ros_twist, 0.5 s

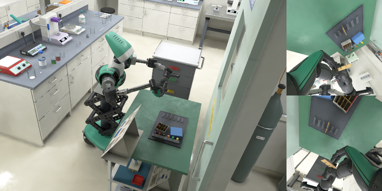R 545 -214 247, 32 93 -20, -6 -19 -98, 20, tips 15 29 125, 24 64 125, 6 64 125, -10 41 66, -21 39 60. L 540 -172 236, -5 -98 18, 9 18 98, 0, tips 15 -39 124, 24 -51 125, 6 -52 125, -10 -43 56, -22 -42 51. Base. Camera 675 -1906 1386, -14 80 -58, 97 23 9

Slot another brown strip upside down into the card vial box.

right_twist: {linear: {x: 0.004, y: 0.017, z: -0.009}, angular: {x: -0.01, y: -0.01, z: 0.00}}
right_gripper: {position: 0.020}
right_thumb: {thumb_x: 0.000, thumb_y: 0.000, thumb_z: 0.000}
right_index: {index_x: 0.000, index_y: 0.000, index_z: 0.000}
right_middle: {middle_x: 0.000, middle_y: 0.000, middle_z: 0.000}
right_ring: {ring_x: 0.000, ring_y: 0.000, ring_z: 0.000}
right_little: {little_x: 0.000, little_y: 0.000, little_z: 0.000}
left_twist: {linear: {x: -0.001, y: 0.000, z: -0.001}, angular: {x: 0.00, y: 0.00, z: 0.00}}
left_gripper: {position: 0.000}
left_thumb: {thumb_x: 0.000, thumb_y: 0.000, thumb_z: 0.000}
left_index: {index_x: 0.000, index_y: 0.000, index_z: 0.000}
left_middle: {middle_x: 0.000, middle_y: 0.000, middle_z: 0.000}
left_ring: {ring_x: 0.000, ring_y: 0.000, ring_z: 0.000}
left_little: {little_x: 0.000, little_y: 0.000, little_z: 0.000}
cmd_vel: {linear: {x: 0.000, y: 0.000}, angular: {z: 0.000}}
